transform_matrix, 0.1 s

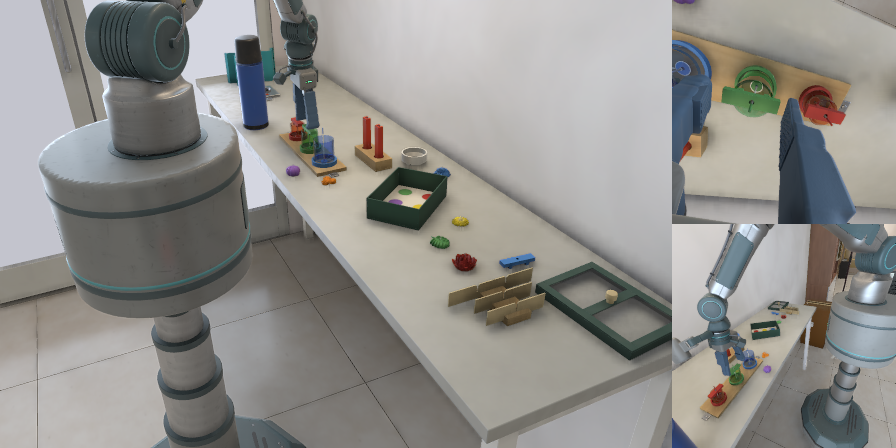R 429 509 101, -1 10 -100, -9 99 10, 70. Base. Camera 35 -1042 685, 25 82 -51, 95 -32 -4
matrix: -0.996 -0.094 -0.005 0.429 -0.094 0.991 0.099 0.509 -0.004 0.099 -0.995 0.101; gripper: 0.070
base: 0.000 0.000 0.000

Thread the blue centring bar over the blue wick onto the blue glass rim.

matrix: -0.994 -0.107 -0.008 0.432 -0.107 0.989 0.097 0.498 -0.003 0.098 -0.995 0.135; gripper: 0.079
